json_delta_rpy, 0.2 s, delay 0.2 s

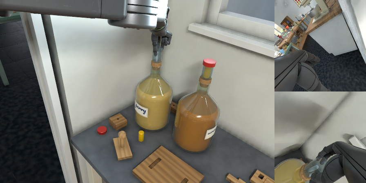R 634 -428 361, 0 -1 -100, 99 -14 0, 28, tips 11 17 104, 20 58 105, 5 57 104, -9 36 47, -18 35 43. L 366 182 359, 0 0 -100, -100 0 0, 81, tips 13 10 103, 18 -89 104, 3 -90 105, -11 -90 102, -24 -88 86. Base. Camera -149 -579 714, 79 23 -57, 30 -95 3

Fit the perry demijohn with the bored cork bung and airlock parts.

{"right": {"position": {"x": -0.3, "y": -0.1, "z": 0.5}, "grip": 0.17, "thumb": {"thumb_x": 0.1, "thumb_y": -2.5, "thumb_z": 1.2}, "index": {"index_x": 0.2, "index_y": 1.0, "index_z": 1.1}, "middle": {"middle_x": 0.2, "middle_y": 1.0, "middle_z": 0.2}}}
